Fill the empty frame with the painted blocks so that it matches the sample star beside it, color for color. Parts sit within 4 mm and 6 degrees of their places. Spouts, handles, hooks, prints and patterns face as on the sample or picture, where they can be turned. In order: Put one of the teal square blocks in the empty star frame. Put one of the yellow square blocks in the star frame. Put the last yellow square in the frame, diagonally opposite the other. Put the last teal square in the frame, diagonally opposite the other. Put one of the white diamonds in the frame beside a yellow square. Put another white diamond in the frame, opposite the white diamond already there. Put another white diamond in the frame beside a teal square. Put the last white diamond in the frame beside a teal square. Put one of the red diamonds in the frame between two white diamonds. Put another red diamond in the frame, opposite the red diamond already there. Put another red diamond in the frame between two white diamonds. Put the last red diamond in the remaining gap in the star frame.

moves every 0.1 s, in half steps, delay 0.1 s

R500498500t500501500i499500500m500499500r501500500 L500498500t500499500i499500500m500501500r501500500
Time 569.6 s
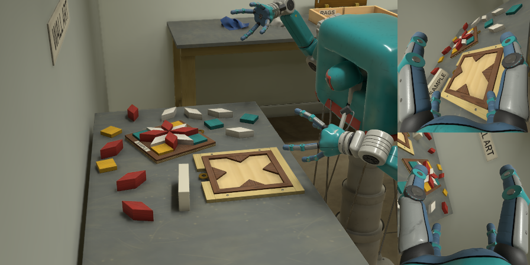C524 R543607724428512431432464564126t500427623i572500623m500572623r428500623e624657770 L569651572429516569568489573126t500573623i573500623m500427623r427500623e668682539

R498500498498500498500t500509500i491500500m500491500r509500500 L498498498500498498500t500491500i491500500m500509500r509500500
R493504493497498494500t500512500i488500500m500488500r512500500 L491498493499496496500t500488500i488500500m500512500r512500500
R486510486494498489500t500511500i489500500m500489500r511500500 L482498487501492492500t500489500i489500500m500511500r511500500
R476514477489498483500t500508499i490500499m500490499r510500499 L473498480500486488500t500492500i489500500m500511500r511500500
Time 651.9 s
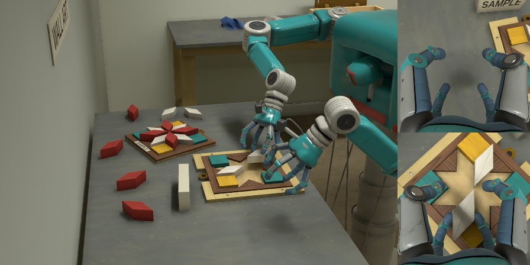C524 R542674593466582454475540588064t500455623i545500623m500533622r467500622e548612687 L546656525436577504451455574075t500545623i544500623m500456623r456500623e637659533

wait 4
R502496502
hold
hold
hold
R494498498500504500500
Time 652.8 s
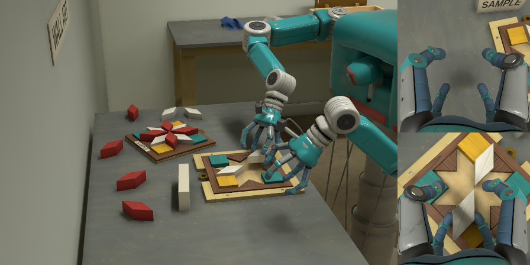C524 R542674593466582454475540588064t500455623i545500623m500533622r467500622e548612687 L547656525436577504451455574075t500545623i544500623m500456623r456500623e637659533

R488498494500506498500
R488500492500506496500
R492500494500506498500
R496502498
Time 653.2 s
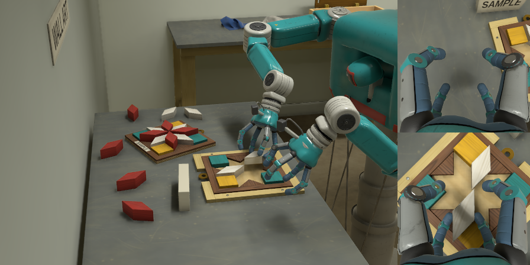C524 R539674592466582455479540589064t500455623i545500623m500533622r467500622e549612686 L546656525436577504451455574075t500545623i544500623m500456623r456500623e637659533

R500502500
R502506500
R502510500
R502512500
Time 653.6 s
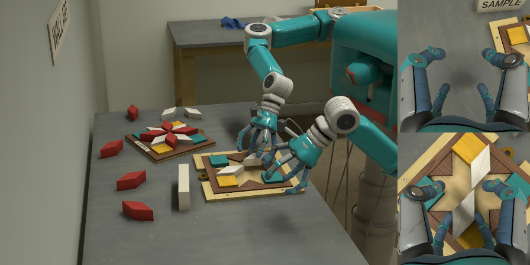C524 R539677592465582455480540589064t500455623i545500623m500533622r467500622e549614685 L547656525436577504451455574075t500545623i544500623m500456623r456500623e637659533

R502512502
R504508502
R506506504500498500500
R508502504
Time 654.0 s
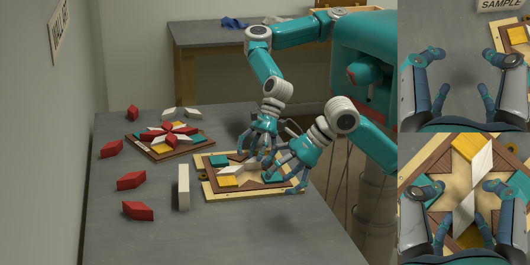C524 R539679592466582455479540589064t500455623i545500623m500533622r467500622e549615686 L547656525436577504451455574075t500545623i544500623m500456623r456500623e637659533

R504500502500498500500
hold
R502498502
hold
hold
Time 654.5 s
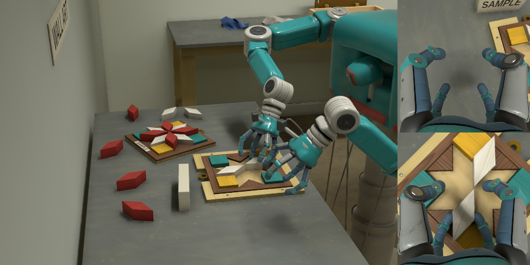C524 R540680592466582455478540589064t500455623i545500623m500533622r467500622e549616686 L547656525436577504451455574075t500545623i544500623m500456623r456500623e637659533

R502496498m500500501r500500501
R500496498m500500501r500500501
Rt500499500i501500500m500501500r499500500
Rt500497500i503500500m500501499r499500499
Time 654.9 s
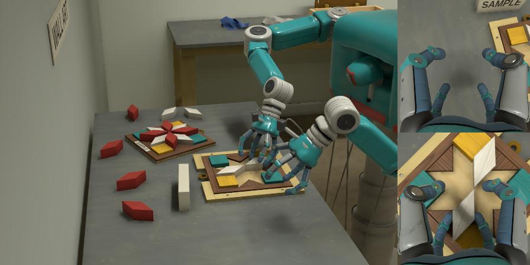C524 R540679592466582455478540589067t500454623i545500623m500535623r464500623e549616686 L547656525436577504451455574075t500545623i544500623m500456623r456500623e637659533

Rt500496500i504500500m500503499r498500499
R502496500t500496500i504500500m500504500r497500500
R502492500t500499500i501500500m500503500r497500500
R502490500t500502500i499500500m500508500r492500500
R502492502t500502500m500509500r491500500
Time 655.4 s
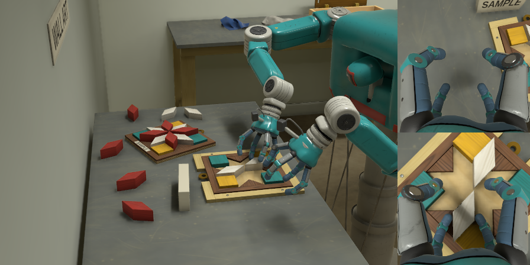C524 R540679592466582455478540589074t500452623i548500623m500539623r461500623e549615686 L547656525436577504451455574075t500545623i544500623m500456623r456500623e637659533

R502492502
hold
R502494500
hold
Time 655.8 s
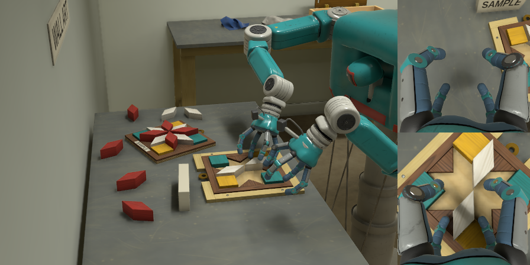C524 R540678592466583455478540589080t500453623i547500623m500546623r454500623e549615686 L547656525436577504451455574075t500545623i544500623m500456623r456500623e637659533

hold
R502486500t500501500i499500500m500499501r501500501
R498472504t500505500i493500500m500493500r507500500
R487464522500502500500t500501500i499500500m500499500r501500500
R473466543500504500500m500501500r499500500
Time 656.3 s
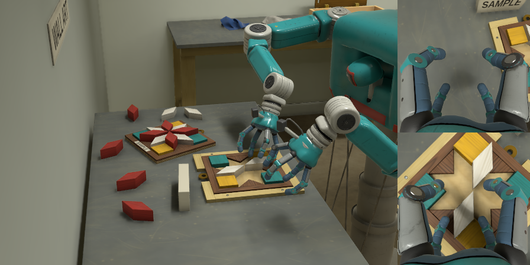C524 R539674593466582455479540589075t500455623i544500623m500543623r457500623e548612688 L547656525436577504451455574075t500545623i544500623m500456623r456500623e637659533

R456472566500506500500i502500500
R447480580500506500500e483478577
R443488586500506500500e487482581
R441490588500506500500e493488580
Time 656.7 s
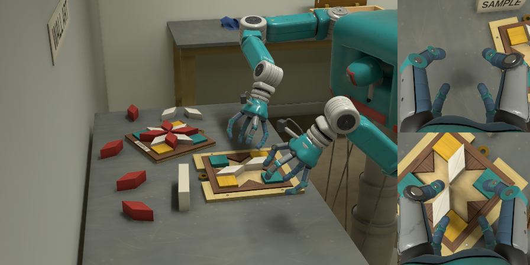C524 R529670607464582456482540590078t500454623i545500623m500545623r455500623e545608703 L546657525436577504451455574075t500545623i544500623m500456623r456500623e637660533

R439494588500508500500e497490582 Le500500500
R439496590500508500500e501492576
R441500590500506500500e505496574
R439494588500506502500e508492570
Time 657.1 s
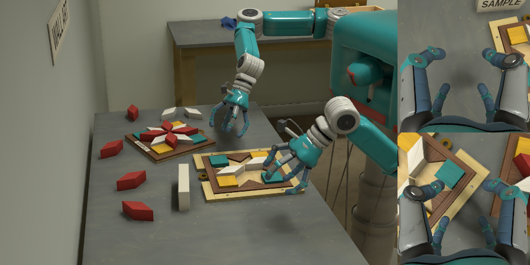C524 R515669627462582458487540591078t500454623i546500623m500545623r454500623e545606721 L546657525436577504451455574075t500545623i544500623m500456623r456500623e637660533

R441496588500506502500e512488568
R441496588500506500500
R439498588500508500500
R439498588500508500500
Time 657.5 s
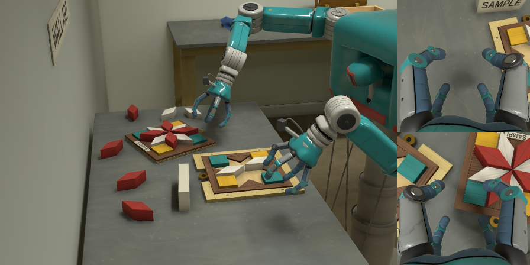C524 R504669644460582460491540591078t500454623i546500623m500545623r454500623e547604731 L547656525436577504451455574075t500545623i544500623m500456623r456500623e637659533

R441496588500506500500
R441496588500506500500
R441498588500508500500
R441498588500508500500
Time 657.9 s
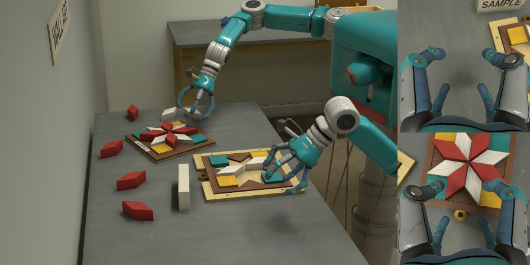C524 R489669665458582462496540591078t500454623i546500623m500545623r454500623e551604744 L547656525436577504451455574075t500545623i544500623m500456623r456500623e637659533

R439500588500506500500
R441502586500506502500
R443506582500506502500
R447510578500506500500
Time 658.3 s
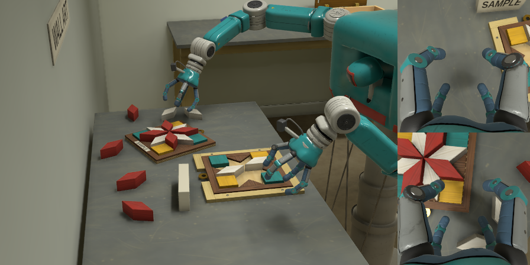C524 R475670684455582464501540592078t500454623i546500623m500545623r454500623e553607748 L547656525436577504451455574075t500545623i544500623m500456623r456500623e637659533

R456514566500506500500
R468516549
R481518531
R491518516500502500500
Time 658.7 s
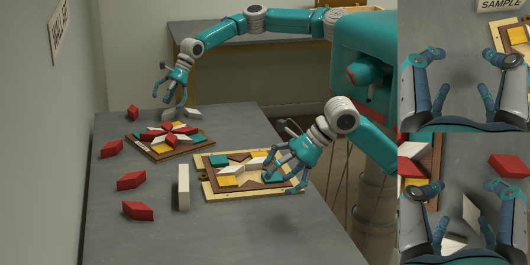C524 R466674698454582466504540591078t500454623i546500623m500545623r454500623e553611748 L547656525436577504451455574075t500545623i544500623m500456623r456500623e637659533

R496508506
hold
hold
hold
hold
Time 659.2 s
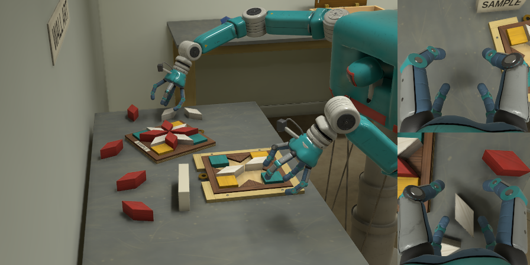C524 R465676699454582466505540591078t500454623i546500623m500545623r454500623e553612747 L547656525436577504451455574075t500545623i544500623m500456623r456500623e637659533

hold
R502496500
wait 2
R502504500t500501500i499500500r501500500
R502514502500502502500
R502520504
R502520504
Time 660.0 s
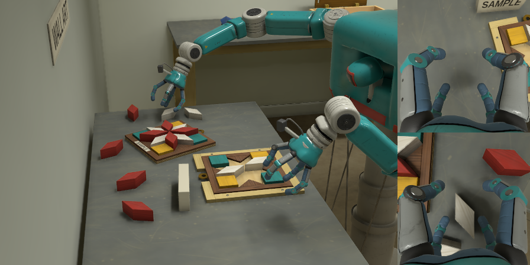C524 R466678699453582467505540591077t500455623i545500623m500545623r455500623e553613747 L547656525436577504451455574075t500545623i544500623m500456623r456500623e637659533

R502514502
R502508500
hold
hold
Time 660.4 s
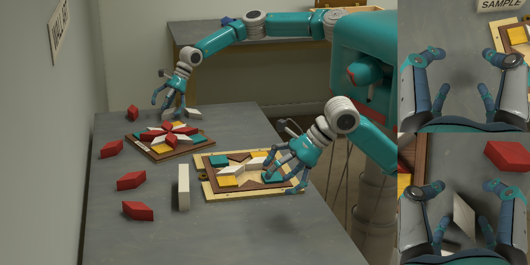C524 R466681699453582467505540591077t500455623i545500623m500545623r455500623e553615747 L547656525436577504451455574075t500545623i544500623m500456623r456500623e637659533

hold
Rm500488500r512500500
hold
hold
hold
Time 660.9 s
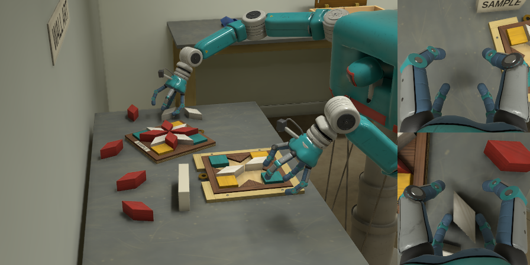C524 R466681699453582467505540591067t500455623i545500623m500536623r465500623e553615747 L547656525436577504451455574075t500545623i544500623m500456623r456500623e637659533

Rm500497500
Rm500496500r503500500
Rm500494499r505500499
Rm500493499r506500499
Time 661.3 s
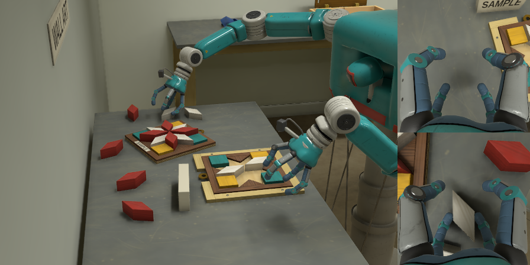C524 R466681699453582467505540591066t500455623i545500623m500534624r466500624e553615747 L547656525436577504451455574075t500545623i544500623m500456623r456500623e637659533

Rm500493498r507500499
hold
Rr508500498
hold
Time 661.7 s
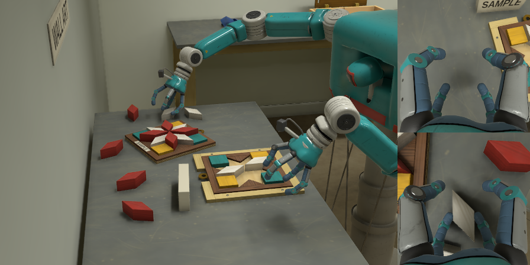C524 R466681699453582467505540591064t500455623i545500623m500533623r466500624e553615747 L547656525436577504451455574075t500545623i544500623m500456623r456500623e637659533

hold
R502488502
R502478502
R502460502e498474504
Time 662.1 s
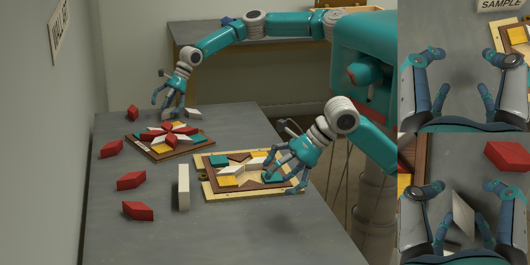C524 R466680699453582467505540591065t500455623i545500623m500533623r467500623e553615747 L546656525436577504451455574075t500545623i544500623m500456623r456500623e637659533

R502446500
R502430500
R502426502
R502432500
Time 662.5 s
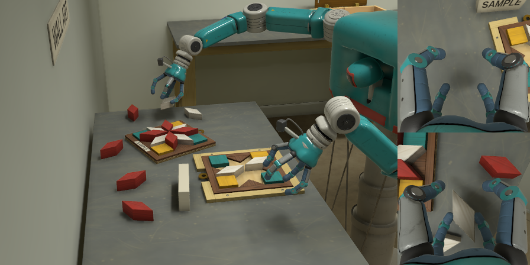C524 R466666699453582467505540591065t500455623i545500623m500533623r467500623e554606749 L547656525436577504451455574075t500545623i544500623m500456623r456500623e637660533

R502446500
R502462500
R502474500
R502486500
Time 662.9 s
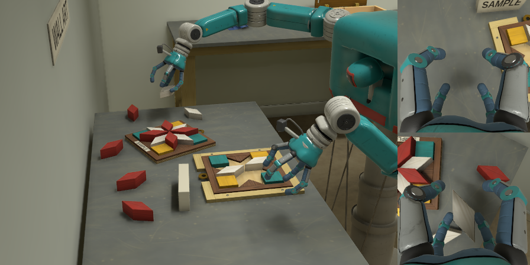C524 R466658699453582467505540591065t500455623i545500623m500533623r467500623e554603750 L547656525436577504451455574075t500545623i544500623m500456623r456500623e637660533

hold
hold
hold
B503500500
B513500500
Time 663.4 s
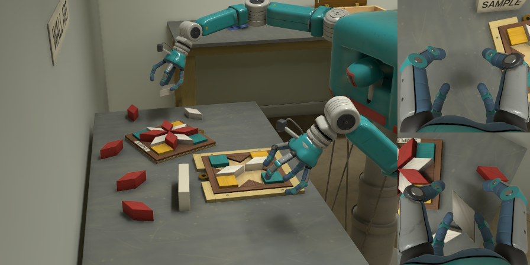C524 R465657699453582466505540591065t500455623i545500623m500533623r467500623e554603750 L546656525436577504451455574075t500545623i544500623m500456623r456500623e636660533

B526500500
B538500500
B548500500
R500498500 B555500500
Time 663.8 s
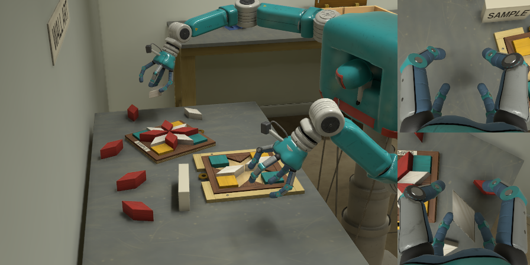C524 R451657693453582467505540591065t500455623i545500623m500533623r467500623e539603744 L532656520436577504451455574075t500545623i544500623m500456623r456500623e622660527

B560500500
B561500500
B559500500
B553500500
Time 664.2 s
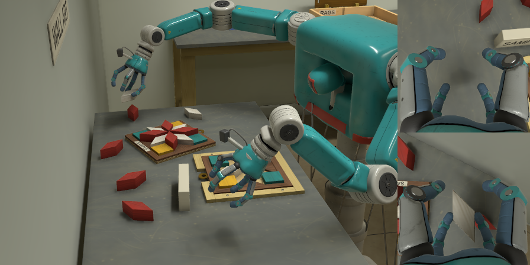C524 R426658684453582467505540591065t500455623i545500623m500533623r467500623e515602735 L507657510436577504451455574075t500545623i544500623m500456623r456500623e598660518

B544500501
B532500501
B519500501
hold
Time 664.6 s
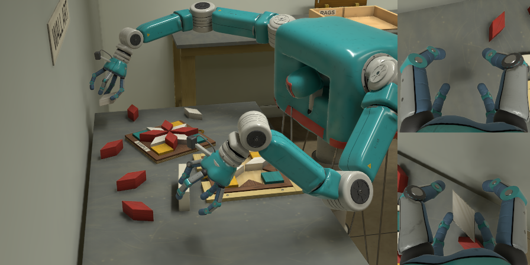C524 R413658679453582467505540591065t500455623i545500623m500533623r467500623e502602730 L494657505436577504451455574075t500545623i544500623m500456623r456500623e585660513

hold
hold
hold
hold
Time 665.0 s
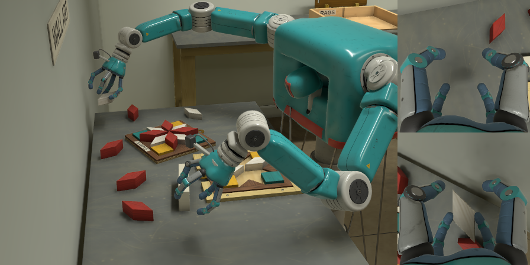C524 R413658679453582467505540591065t500455623i545500623m500533623r467500623e502602730 L494657505436577504451455574075t500545623i544500623m500456623r456500623e584660513

hold
hold
hold
hold
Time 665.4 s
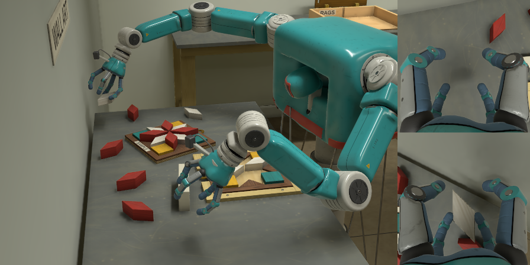C524 R413657679453582466505540591065t500455623i545500623m500533623r467500623e502602730 L494656505436577504451455574075t500545623i544500623m500456623r456500623e584660513

R512498494500498500500
R523498483500494500500
R537498471500492500500
R549500460500488500500
